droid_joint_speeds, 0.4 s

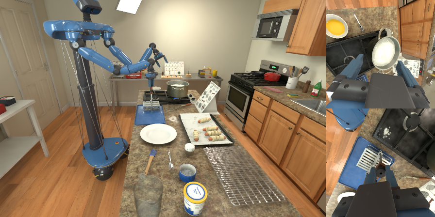R joints -31 48 60 0 -109 -127, 602 96 1137, 0 0 -100, 37 93 0, 27. L joints 23 36 110 0 -114 69, 607 439 1292, 49 21 -85, 87 -3 50, 94. Torso joints 843. Base. Camera 1213 -1338 1601, -29 86 -42, 94 33 2

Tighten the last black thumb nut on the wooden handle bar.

[0.01, 0.00, 0.00, 0.01, 0.00, 2.04, 0.84, 0.00, 0.00, 0.00, 0.00, 0.00, 0.00, 0.00, 0.000, 0.000, 0.000, 0.000]
